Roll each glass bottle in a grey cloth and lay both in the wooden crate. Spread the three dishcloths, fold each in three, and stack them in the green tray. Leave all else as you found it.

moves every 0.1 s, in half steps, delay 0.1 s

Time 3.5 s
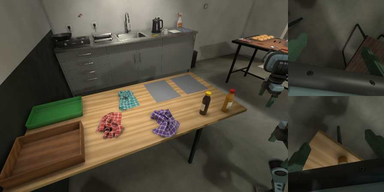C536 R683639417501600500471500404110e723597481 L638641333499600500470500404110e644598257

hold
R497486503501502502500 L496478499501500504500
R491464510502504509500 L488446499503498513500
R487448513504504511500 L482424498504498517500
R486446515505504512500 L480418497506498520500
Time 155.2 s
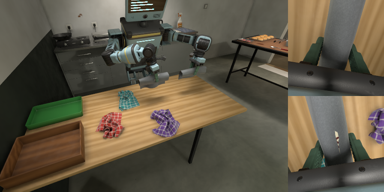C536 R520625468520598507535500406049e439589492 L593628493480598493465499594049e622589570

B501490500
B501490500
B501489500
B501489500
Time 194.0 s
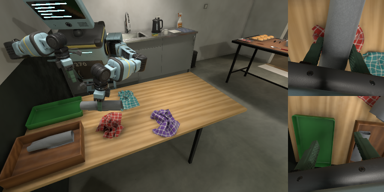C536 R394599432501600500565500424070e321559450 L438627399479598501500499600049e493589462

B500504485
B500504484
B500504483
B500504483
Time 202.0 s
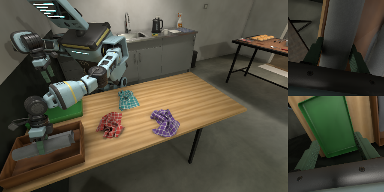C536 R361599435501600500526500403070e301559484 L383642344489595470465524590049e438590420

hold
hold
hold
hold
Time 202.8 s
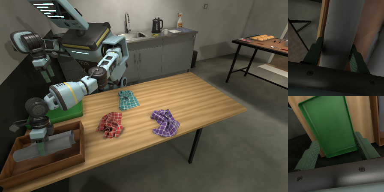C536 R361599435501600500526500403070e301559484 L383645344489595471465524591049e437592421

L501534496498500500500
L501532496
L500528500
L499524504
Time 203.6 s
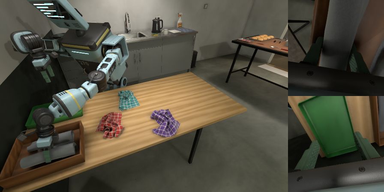C536 R361599435501600500526500403070e301559484 L383658343488595470465524590049e435598422

L491516519511500505500
L493516521511500505500
L493514519509500504500
L494512517509500504500
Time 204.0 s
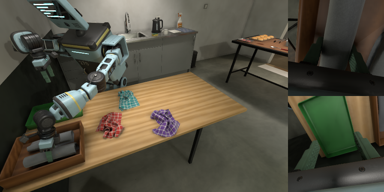C536 R361599435501600500526500403070e301559484 L381663348486597478464515592049e433600423

L494510517510500502500
L494508515508500502500
L497508514506500501500
L498506508505500503500
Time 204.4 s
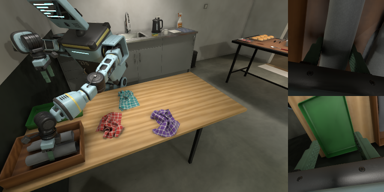C536 R361599435501600500526500403070e301559484 L380665351484597484464509593049e432601423

L499502504
hold
hold
hold
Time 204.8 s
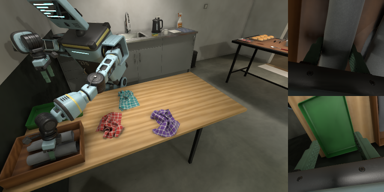C536 R361599435501600500526500403070e301559484 L380666352483598486464507593049e432602423

L500500500
L500502500
L500504500
L500504500
L500504500
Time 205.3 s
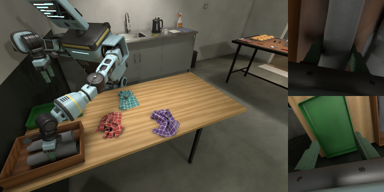C536 R361599435501600500526500403070e301559484 L380667352483598486464507593049e431602423

L500504500
L500504500
L500506502
L500498500
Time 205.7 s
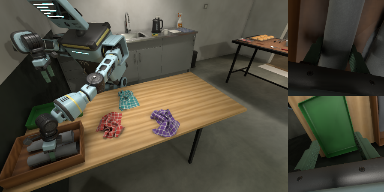C536 R361599435501600500526500403070e301559484 L380668352482597486464507593049e431602424

hold
hold
hold
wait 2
L500498500500500500509
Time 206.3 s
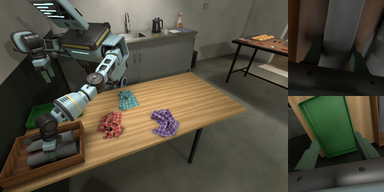C536 R361599435501600500526500403070e301559484 L380668352483598486464507593049e431602424

hold
L500502500500500500510
L500502500500500500504
hold
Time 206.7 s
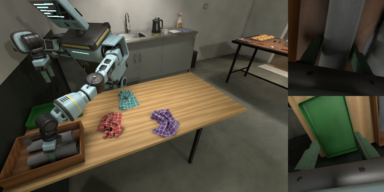C536 R361599435501600500526500403070e301559484 L380668352483598486464507593060e430602424

hold
L500500500500500500505
hold
hold
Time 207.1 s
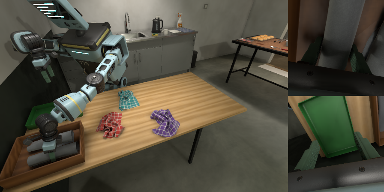C536 R361599435501600500526500403070e301559484 L380668352483598486464507593058e430602424

hold
L500500500500500500506
hold
L500500500500500500505
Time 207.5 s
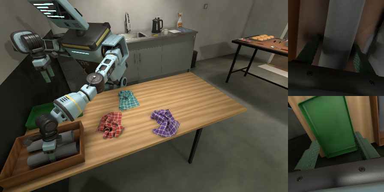C536 R361599435501600500526500403070e301559484 L380668352483598486464507593065e430602424

hold
L502498500
L505484503
L507470504
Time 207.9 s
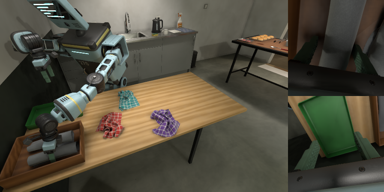C536 R360599435501600500526500403070e301559484 L380668352483598486464507593070e431602424

L510464502
L509464504
L509460506
L507456506
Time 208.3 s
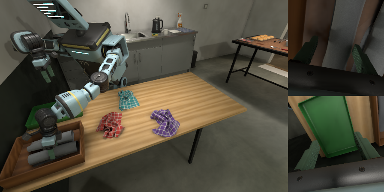C536 R361599435501600500526500403070e301559484 L382660353483597486464507593070e438600422

L507454506
L506452508
L506454508
L507458506
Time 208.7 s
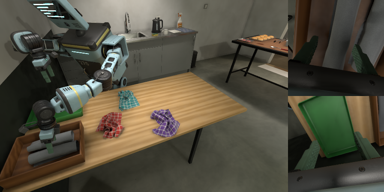C536 R361599435501600500526500403070e301559484 L383650354483597486464507593070e443596420

L503474505
hold
L500502500
hold
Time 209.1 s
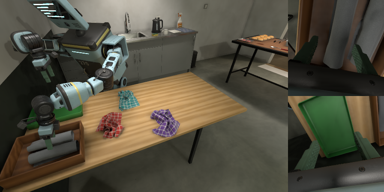C536 R361599435501600500526500403070e301559484 L384645355483597486464507593070e446594420

L500498502500504498500
L506492510501516496500
L510484517499528494500
L514482520500534492500
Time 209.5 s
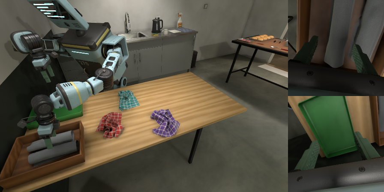C536 R360599435501600500526500403070e301559484 L385644356484598488471507596070e446593420

L514482520502536492500
L514482520502536492500
L512482519502536492500
L512482519502534492500
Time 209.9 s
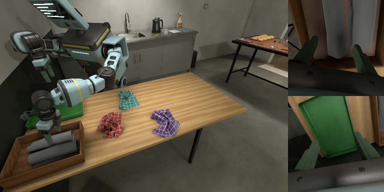C536 R361599435501600500526500403070e301559484 L387640361487599492498508600070e449591419

L514482520502534492500
L514482520502536492500
L514482520502536492500
L514482518502534492500
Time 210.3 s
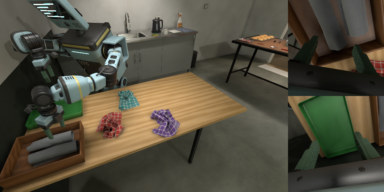C536 R361599435501600500526500403070e301559484 L390636365491600496525506597070e451589419

L514480518500534492500
L514480518500534492500
L514482520502536492500
L514482520502536492500
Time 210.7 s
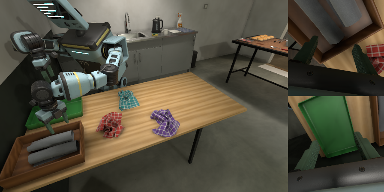C536 R361599435501600500526500403070e301559484 L394632369497600499552502585070e454586419

L512482517501534494500
L509486514499534496500
L507490512497534497500
L505492512496534499500
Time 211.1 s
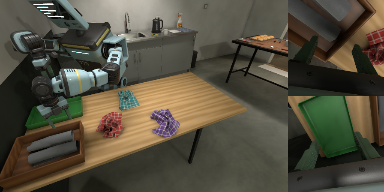C536 R361599435501600500526500403070e301559484 L396629372500600499570501571070e456585419

L505492512496534499500
L505490512496534499500
L505490512498534500500
L506490510498534500500
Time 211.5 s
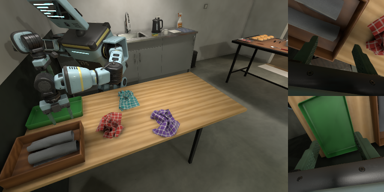C536 R361599435501600500526500403070e301559484 L397627375500600495586502551070e460584420

L506492510496536499500
L505492512496536499500
L505490512496534499500
L504490511496534499500
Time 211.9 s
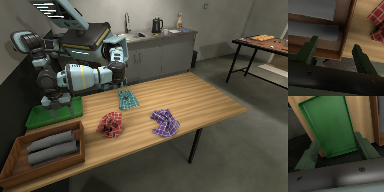C536 R361599435501600500526500403070e301559484 L398625377500600493597502526070e463584420

L504490511496534499500
L506490510496534499500
L506490510496534499500
L504492511496534499500
